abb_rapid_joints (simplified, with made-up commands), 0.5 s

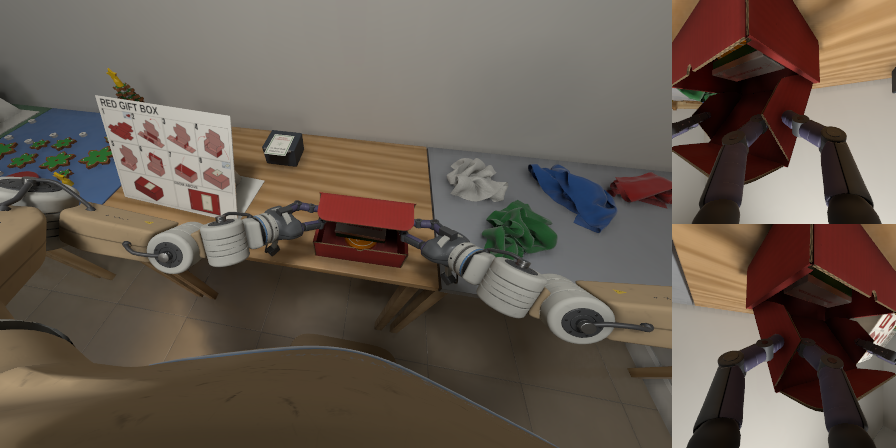R joints 64 47 -111 129 24 -50 -28, 418 -103 936, 73 50 -47, -56 83 1, 0, tips 0 -8 144, 0 8 147. L joints 62 49 -108 130 24 -50 -30, 420 111 939, 74 -49 -46, 55 84 -2, 0, tips 0 5 145, 0 -11 147. Torso joints 512. Base. Head 10 55. Camera 90 12 1371, 56 10 -82, 17 -99 0
T_ROB_R: MoveAbsJ [64.4,46.8,-110.6,129.4,24.0,-50.4,-28.2], v10, fine, tool0;
T_ROB_R: g_MoveTo 0.0;
T_ROB_R: Set_thumb [0.0,-8.0,144.4];
T_ROB_R: Set_index [0.0,8.2,147.2];
T_ROB_L: MoveAbsJ [62.1,48.6,-108.1,129.9,24.2,-49.6,-29.8], v10, fine, tool0;
T_ROB_L: g_MoveTo 0.0;
T_ROB_L: Set_thumb [0.0,5.3,144.7];
T_ROB_L: Set_index [0.0,-10.8,147.2];
Set_torso [512.4];
Set_base [0.0,0.0,0.0];
Set_head [9.9,54.9];

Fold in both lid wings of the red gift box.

T_ROB_R: MoveAbsJ [54.0,48.2,-114.2,120.8,38.7,-28.9,-42.3], v100, fine, tool0;
T_ROB_R: g_MoveTo 2.2;
T_ROB_R: Set_thumb [0.0,-10.8,144.4];
T_ROB_R: Set_index [0.0,10.7,147.0];
T_ROB_L: MoveAbsJ [51.6,49.5,-111.5,120.7,38.0,-27.7,-43.3], v100, fine, tool0;
T_ROB_L: g_MoveTo 2.0;
T_ROB_L: Set_thumb [0.0,7.9,145.0];
T_ROB_L: Set_index [0.0,-13.4,147.4];
Set_base [-0.1,-0.1,0.0];
